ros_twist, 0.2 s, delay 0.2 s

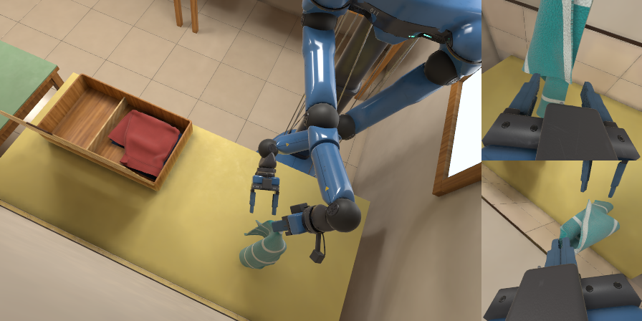R 741 -96 556, 14 -46 -87, -58 67 -45, 5. L 657 -138 346, 90 30 -31, 31 -95 0, 70. Base. Camera 957 -205 1403, -39 -7 -92, -38 92 9

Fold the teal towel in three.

right_twist: {linear: {x: 0.000, y: 0.000, z: 0.000}, angular: {x: 0.00, y: 0.00, z: 0.00}}
right_gripper: {position: 0.000}
left_twist: {linear: {x: 0.071, y: 0.007, z: -0.020}, angular: {x: 0.00, y: 0.00, z: 0.00}}
left_gripper: {position: 0.070}
cmd_vel: {linear: {x: 0.000, y: 0.000}, angular: {z: 0.00}}
